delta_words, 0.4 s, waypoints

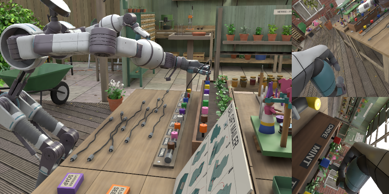R 345 324 1558, 78 20 -59, 60 1 80, 0, tips 24 48 134, 27 68 136, 9 54 92. L -23 266 2168, -1 100 0, -92 0 39, 9, tips 24 -37 133, 26 -79 135, 9 -54 93. Base. Camera 499, 0 28 96, 100 1 0

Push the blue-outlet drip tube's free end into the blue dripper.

R down 3 open 1t505529479i507471478m500500493 L right 0 open 1t500500500i500500501m500500500 B500500500
